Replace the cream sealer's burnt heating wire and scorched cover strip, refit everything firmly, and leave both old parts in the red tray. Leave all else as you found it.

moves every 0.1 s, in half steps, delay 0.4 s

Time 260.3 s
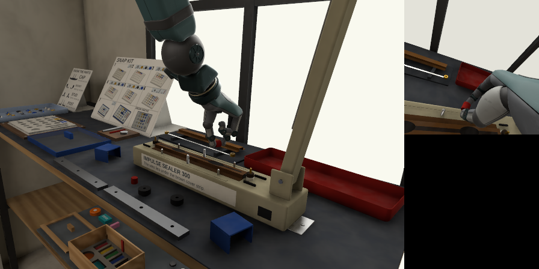C517 R509553409490597524591499542003t515534624i516560625m506544568e454430347

R401504502523502509500t501504499
R402504503523500509500t501505499i501496499
R403504505524500511500i501495499m500500499
R402504503525498513500t501506498i501494498m500501498
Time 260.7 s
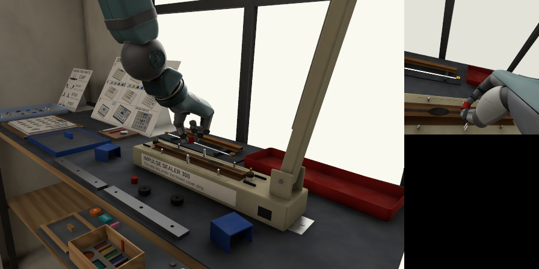C517 R492552410489592539593495538003t515534624i516560625m506544568e448427347

R403506505523496514500t501506499
R409510511521496515500m500501498
R419516514520494513500m500500498
R437532505515496509500
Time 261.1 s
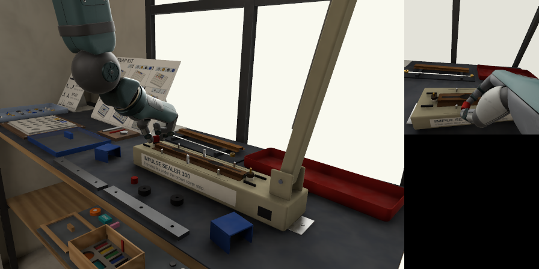C517 R472553410484583553593495536002t515535624i516560625m506544568e442427351

R456548495510496508500
R477556494
R492556498t500504499i500496499
R497556499t500503499i500497499m500500502
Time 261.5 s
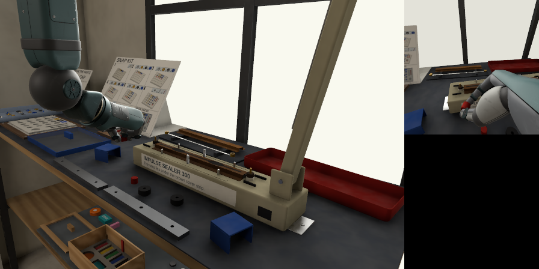C517 R453554412475572565593498538003t516534624i516560625m506545565e438431360

R498554501
R500546500m500499502
R500536500m500499502
R502524499
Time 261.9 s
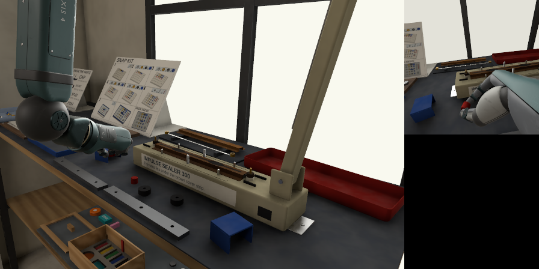C517 R447565412472568568592499539003t516534625i516560625m506545565e440444371

R500516500
hold
hold
R502500499
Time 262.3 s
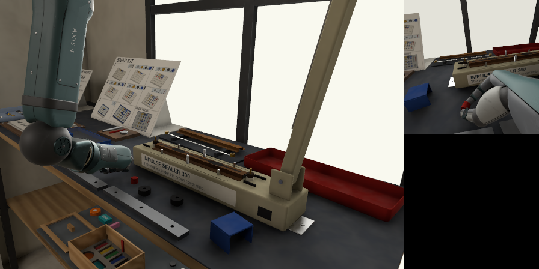C517 R447575412472568568592500539003t516534624i516560625m506544567e443455377

hold
hold
hold
Rt500502500i500498500
Rt500499500i500499500
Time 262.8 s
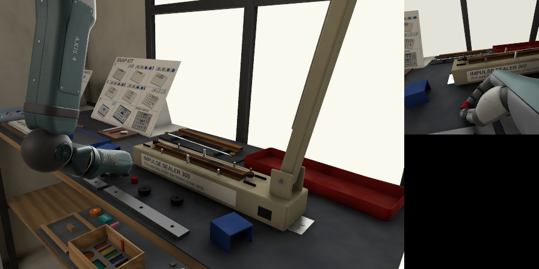C517 R447577412472568568592500539003t516534624i516560625m506543568e443457379

Rt500498500i500502500
Rt500495500i500504500
hold
Ri500502500
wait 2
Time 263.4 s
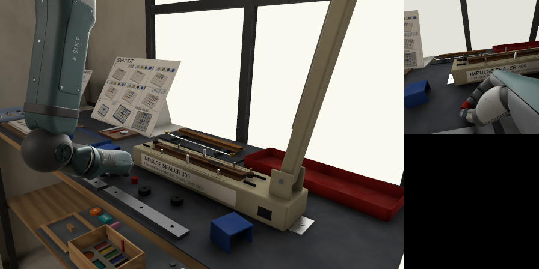C517 R447577412472568568592500539004t516534625i515561625m506543568e443457378

hold
Rt500499500
hold
hold
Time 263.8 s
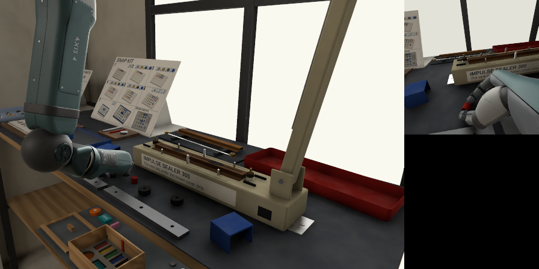C517 R447577412472568568592500539009t516530624i516564625m506543568e443457378

R500490500
R500478500
R500470500t500499500m500500502
R500468500t499499500i499501500
R499472498m500500502
R500476500m500500502
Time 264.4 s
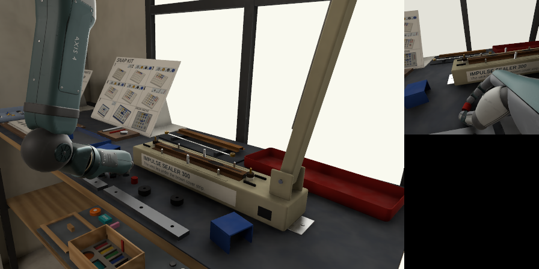C517 R447576412472568568592500539010t516529624i516564625m506543568e443456378

R500486500m500500502
Rm500500502
Rm500500502
Rm500500502
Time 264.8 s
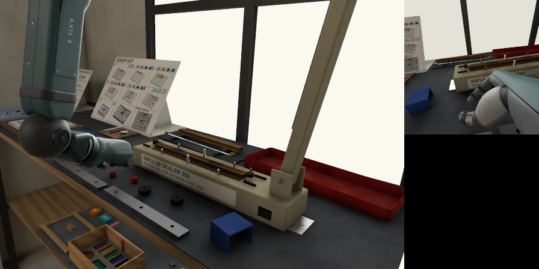C517 R447570411472568568592500539011t515528624i515565625m506543570e441449375

R500496500t500497500i500503500m500500502
R500480500
R500462500498502504500m500501501
R502452503484510520500
R502454503467518538500
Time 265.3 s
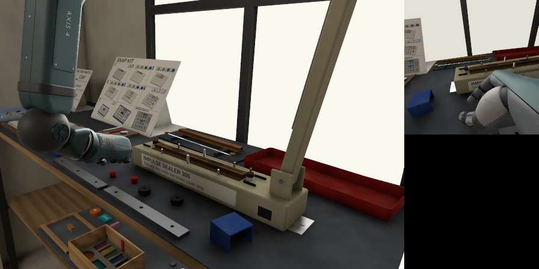C517 R447568411472568568592500539011t515528624i515566625m506543572e441447373

R505470504454528551500
R505486504445536555500
R505494504439542553500
R505496504436546548500
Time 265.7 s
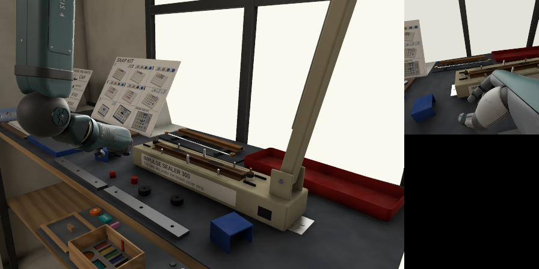C517 R447563411471568567593503538015t515526624i515568625m506543574e438438367

R505496504433548543500
R503496505430548535500
R503498508427548530500
R503500508424546523500
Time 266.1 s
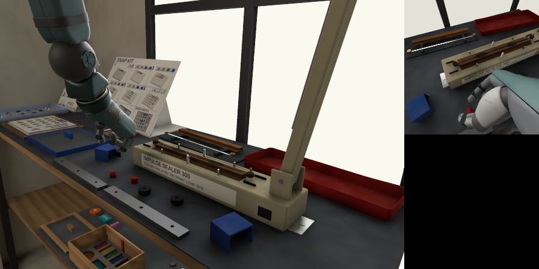C517 R447558412456575548587550502016t515525624i515569625m506544574e432424352

R501500509422546515500
R499506510422542508500
R500536507436530503500
R500564504453520501500
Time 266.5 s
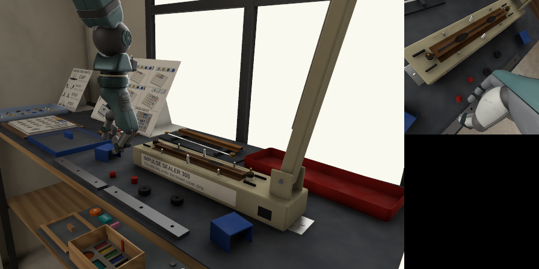C517 R447557412448581527562558447016t515525624i515569625m506544574e433429359

R501568502476510499500
R502552499
R501528497500500500500
hold
